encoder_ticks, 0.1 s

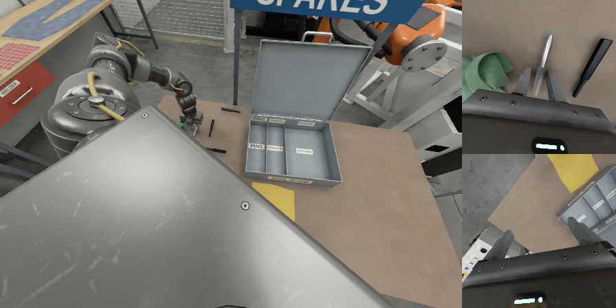R joints 151 36 -128 125 -66 40 171, 408 -276 1317, 0 0 -100, 0 100 0, 110. L joints 63 69 -108 85 -45 -6 -43, 373 565 835, 0 0 -100, 52 -85 0, 32. Torso joints 884. Base. Head 42 62. Camera 98 43 1560, 35 32 -88, 67 -74 0
3765,2460,589,3470,1302,2499,3993,110,2764,2833,814,3013,1532,1984,1555,32,884,0,0,2048,2526,2752

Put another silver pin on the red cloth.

3766,2460,589,3470,1302,2499,3994,110,2763,2827,813,3008,1530,1983,1556,32,884,0,0,2048,2526,2752
